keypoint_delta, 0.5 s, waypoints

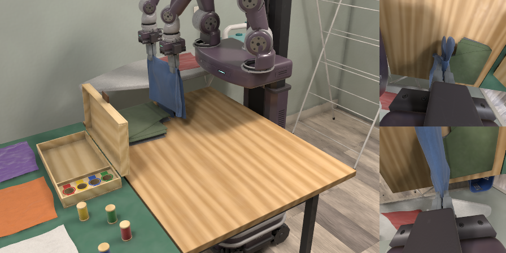R -194 560 1684, -1 100 0, -86 -1 -51, 7. L -87 559 1513, 1 100 0, -86 1 -51, 8. Base. Camera 1615, -2 48 88, 100 4 0

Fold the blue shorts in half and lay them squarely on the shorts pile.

R480524488497499498505499503 L481524490504500501496501496 B500500500
